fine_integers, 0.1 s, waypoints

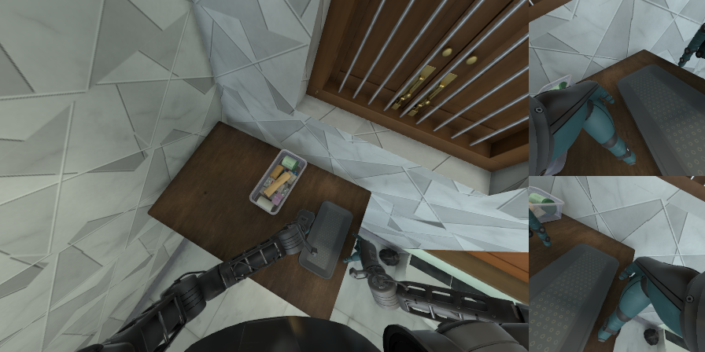R 171 -364 807, 12 15 -98, 82 -57 1, 72, tips 15 -13 123, 16 105 124, 7 43 74, -10 40 66. L 278 -198 804, -12 -16 -98, -82 57 0, 72, tips 15 12 123, 15 -106 123, 7 -44 74, -10 -41 66. Base. Head -6 69. Camera 216 -6 1605, 36 -4 -93, -10 -99 0
17073,-36379,80671,-27003,-14121,-2690,7183,1515,-1253,12291,1557,10531,12382,652,4330,7444,-983,4006,6585,27841,-19805,80421,13703,-26199,1343,7168,1530,1213,12293,1489,-10554,12338,652,-4356,7384,-989,-4055,6589,0,0,0,-1014,11983

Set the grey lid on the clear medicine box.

17053,-36578,79771,-26983,-14195,-2705,7182,1498,-1209,12310,1556,10561,12416,653,4330,7403,-981,4006,6544,27790,-20302,79521,13792,-26145,1343,7156,1657,1094,12302,1529,-10583,12337,654,-4360,7225,-987,-4055,6549,-3,2,1,-1021,11972
